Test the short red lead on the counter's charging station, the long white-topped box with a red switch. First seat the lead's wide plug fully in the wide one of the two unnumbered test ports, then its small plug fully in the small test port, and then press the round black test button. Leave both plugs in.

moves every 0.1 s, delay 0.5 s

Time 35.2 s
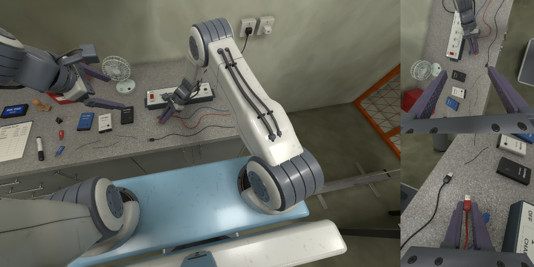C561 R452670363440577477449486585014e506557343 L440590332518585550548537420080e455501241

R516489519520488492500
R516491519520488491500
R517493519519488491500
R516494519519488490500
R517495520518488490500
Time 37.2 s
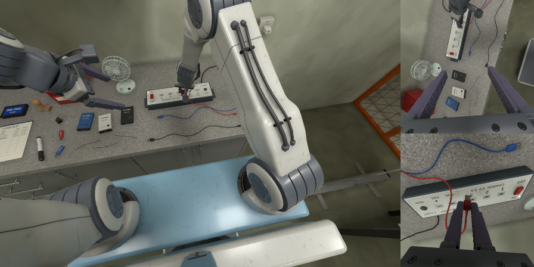C561 R479655396484587546401484496014e507537333 L440590332518585550548537420080e455501241

R500516517
R499512511502499499500
hold
hold
hold
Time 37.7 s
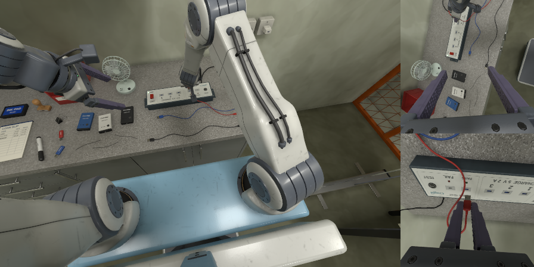C561 R485659408492580560402504482014e506545338 L440590332518585550548537420080e455501241

hold
R500504501
R500508502501500500500
R500510502
R500508501
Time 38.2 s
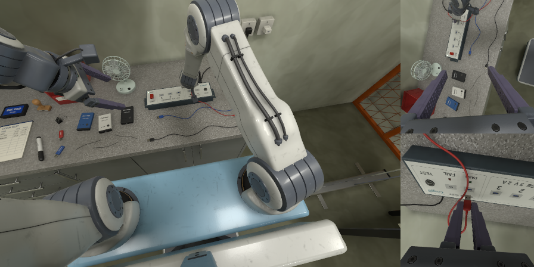C561 R485662412492578562402506480014e506549340 L440590332518585550548537420080e455501241

R500506500
R500506500
R500506500
R500505500
R500504500
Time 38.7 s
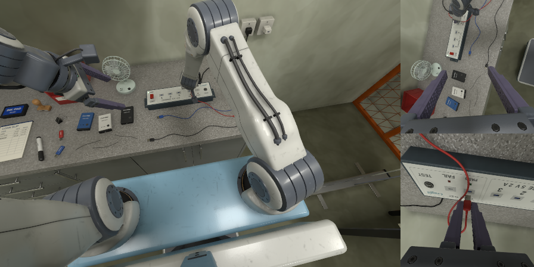C561 R485665412492578562402506481014e506551340 L440590332518585550548537420080e455501241

hold
R499503501
R498503502
R497503502
R497503501
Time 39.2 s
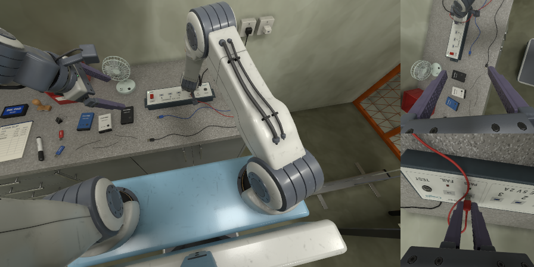C561 R485667412492578562402506481014e505553341 L440590332518585550548537420080e455501241

R496503501
R495503500500500501500
R496504500502500502500
R497505499504500504500
R499506499507500507500
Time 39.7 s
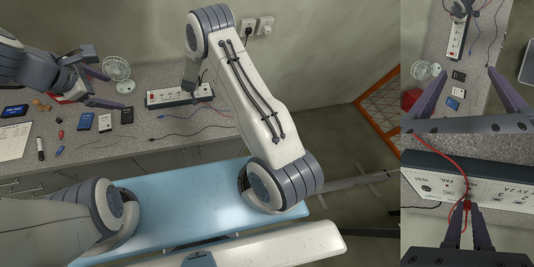C561 R484667413493578562402506481014e505553341 L440590332518585550548537420080e455501241

R500508498509500508500
R502511497508499508500
R502513497506499506500
R502514497
R502515496
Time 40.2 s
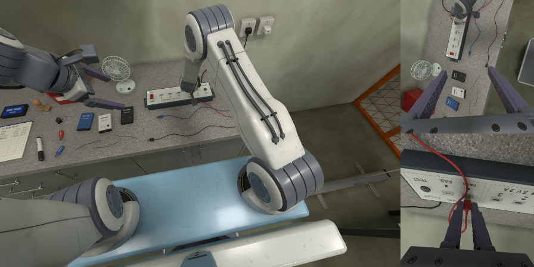C561 R484668412492575565402505482014e504554342 L440590332517585550548537420080e455501241

R502516497
R502514497
hold
hold
hold
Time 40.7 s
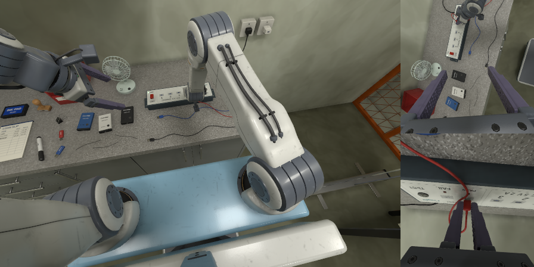C561 R485670412485566574402498481014e505559344 L440590332517585550548537420080e455501241

R501507498498500500500
R500501499500500500510
R500500500500501500509
hold
hold
